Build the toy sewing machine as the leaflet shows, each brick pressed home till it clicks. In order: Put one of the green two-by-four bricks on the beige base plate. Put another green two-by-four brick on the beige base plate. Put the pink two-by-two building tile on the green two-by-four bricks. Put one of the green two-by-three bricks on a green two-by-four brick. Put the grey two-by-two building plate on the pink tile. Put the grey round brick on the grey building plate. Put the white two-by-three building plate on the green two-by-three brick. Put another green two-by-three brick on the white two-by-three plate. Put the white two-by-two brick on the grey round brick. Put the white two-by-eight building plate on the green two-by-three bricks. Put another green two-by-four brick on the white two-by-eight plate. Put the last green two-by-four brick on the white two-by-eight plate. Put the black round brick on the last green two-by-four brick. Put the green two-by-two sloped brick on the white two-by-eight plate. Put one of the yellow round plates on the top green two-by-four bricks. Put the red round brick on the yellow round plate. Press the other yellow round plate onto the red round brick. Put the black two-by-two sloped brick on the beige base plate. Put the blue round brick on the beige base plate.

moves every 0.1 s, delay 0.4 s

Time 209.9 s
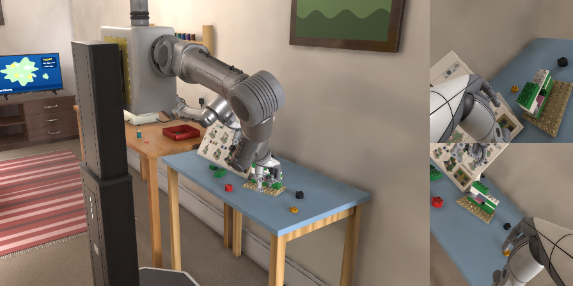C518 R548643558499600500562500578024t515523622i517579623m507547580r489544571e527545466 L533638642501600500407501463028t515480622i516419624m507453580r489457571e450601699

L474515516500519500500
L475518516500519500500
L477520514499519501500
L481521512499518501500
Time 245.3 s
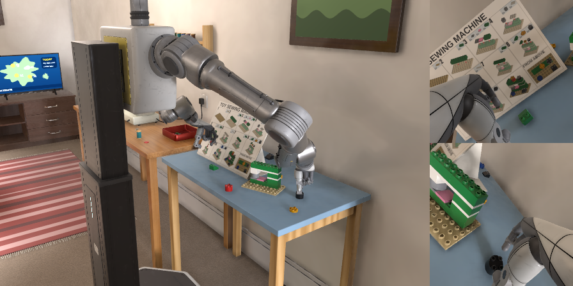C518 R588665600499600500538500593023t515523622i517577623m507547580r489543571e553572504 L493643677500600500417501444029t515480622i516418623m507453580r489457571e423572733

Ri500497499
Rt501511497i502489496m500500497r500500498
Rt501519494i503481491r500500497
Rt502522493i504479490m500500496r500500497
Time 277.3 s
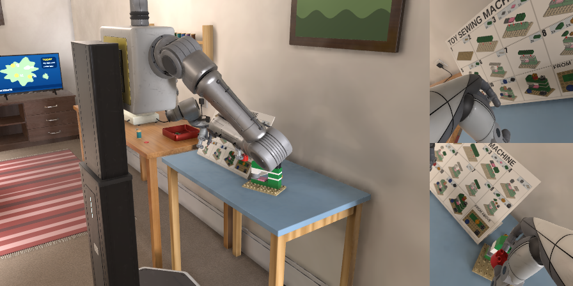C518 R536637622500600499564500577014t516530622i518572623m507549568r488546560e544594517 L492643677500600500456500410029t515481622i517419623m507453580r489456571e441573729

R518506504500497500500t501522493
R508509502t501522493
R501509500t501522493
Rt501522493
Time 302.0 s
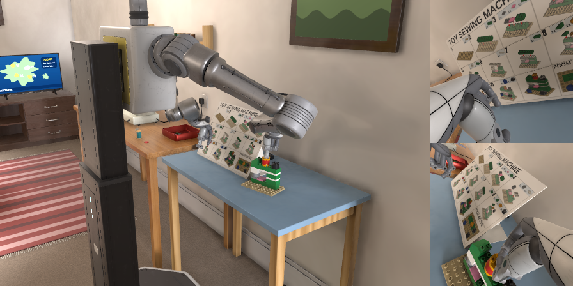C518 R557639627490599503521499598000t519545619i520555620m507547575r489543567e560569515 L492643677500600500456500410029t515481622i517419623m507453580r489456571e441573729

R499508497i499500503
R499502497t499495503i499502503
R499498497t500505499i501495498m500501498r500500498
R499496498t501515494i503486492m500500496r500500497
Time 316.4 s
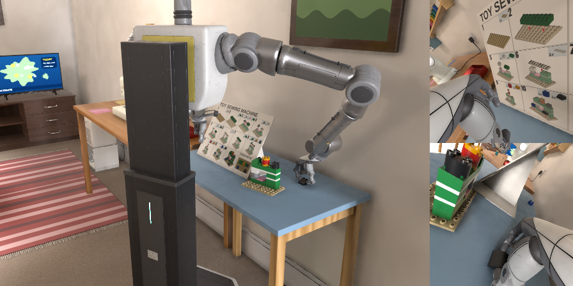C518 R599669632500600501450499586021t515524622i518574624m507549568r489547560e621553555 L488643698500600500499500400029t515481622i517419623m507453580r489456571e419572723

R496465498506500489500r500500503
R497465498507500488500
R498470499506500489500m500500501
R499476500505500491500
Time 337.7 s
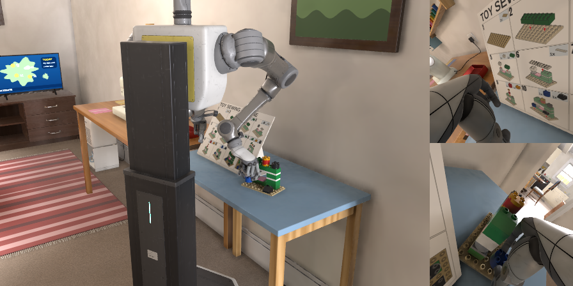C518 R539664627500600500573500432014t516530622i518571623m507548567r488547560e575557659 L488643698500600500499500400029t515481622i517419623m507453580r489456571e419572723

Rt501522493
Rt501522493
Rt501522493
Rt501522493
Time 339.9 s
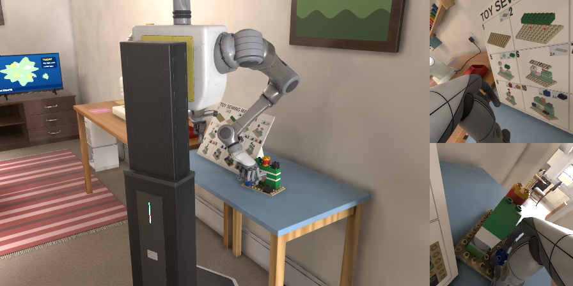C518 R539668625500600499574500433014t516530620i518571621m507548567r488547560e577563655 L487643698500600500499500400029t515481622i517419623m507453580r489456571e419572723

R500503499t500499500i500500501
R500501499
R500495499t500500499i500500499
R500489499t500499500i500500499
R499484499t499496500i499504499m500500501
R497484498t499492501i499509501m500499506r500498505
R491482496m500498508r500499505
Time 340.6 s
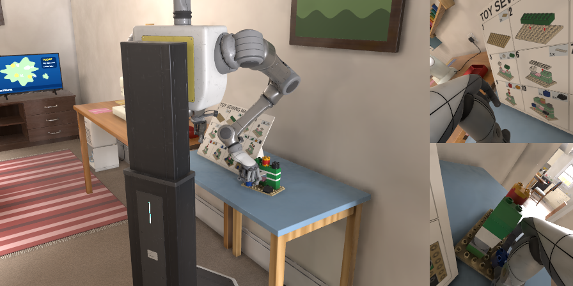C518 R539668625500600499574500433017t516527621i518572623m507548567r488547560e577564655 L488643698500600500499500400029t515481622i517419623m507453580r489456571e419573723

R484480493500500499500t499496501m500499509r500499506
R478477490i500501501m500500507r501499506
R474476488t500500501
R476477489r501498504e494503502
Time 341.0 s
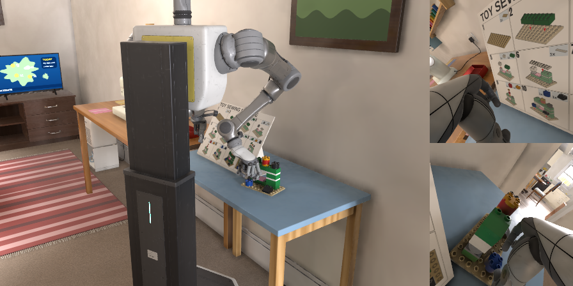C518 R538662625500600500574500433025t515522621i517579622m507547571r489546563e578560656 L488643698500600500499500400029t515481622i517419623m507453580r489456571e419572723

R479480491m500500501r500499502e501511495
R485486493e506513492
R489491494e504509495
R493495496e502506496
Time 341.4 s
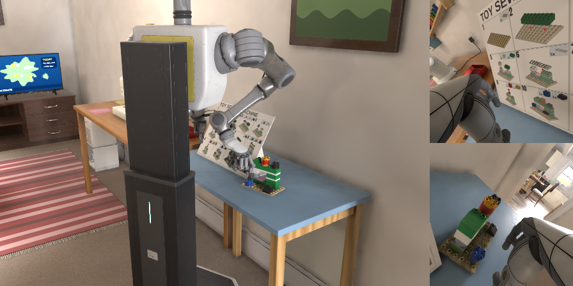C518 R529652621501600500574499433028t515520622i517581623m507547579r489544570e573558660 L488643698500600500499500400029t515481622i517419623m507453580r489456571e419572723

Re502501499
hold
hold
hold
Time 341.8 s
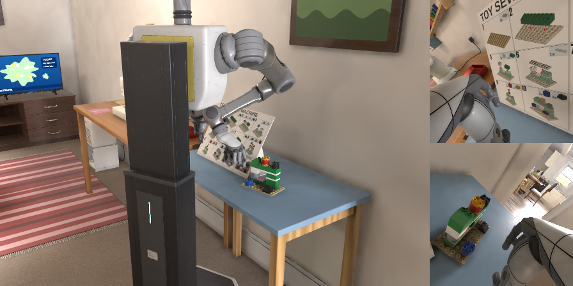C518 R524646619501600499574499433028t515520622i517581623m507547580r489543571e573563658 L488643698500600500499500400029t515481622i517419623m507453580r489456571e419572723

hold
hold
hold
hold
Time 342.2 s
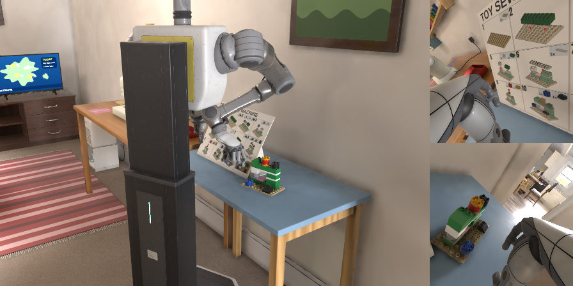C518 R523645619501600499574499433028t515520622i517581623m507547580r489543571e573564657 L488643698500600500499500400029t515481622i517419623m507453580r489456571e419573723

hold
hold
hold
hold
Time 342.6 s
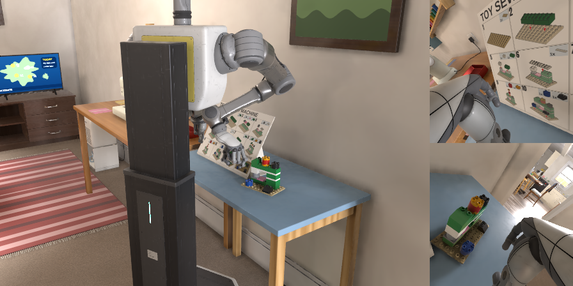C518 R523645619501600499574499433028t515520622i517581623m507547580r489543571e573564657 L488643698500600500499500400029t515481622i517419623m507453580r489456571e419573723

done
